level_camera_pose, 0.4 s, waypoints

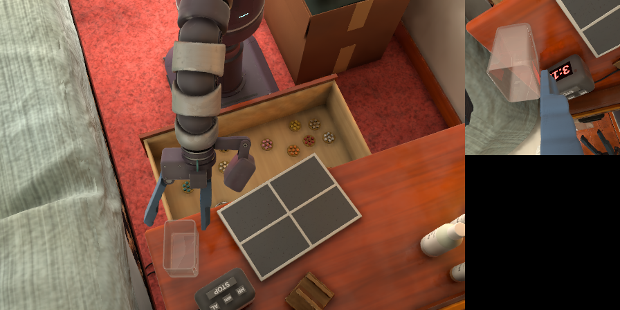R -66 1029 274, 0 87 -49, 100 2 2, 100. Camera 1364, 0 92 38, 100 0 0
R483757318500587451600502502100

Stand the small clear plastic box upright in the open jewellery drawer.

R482758318501587451600499500100
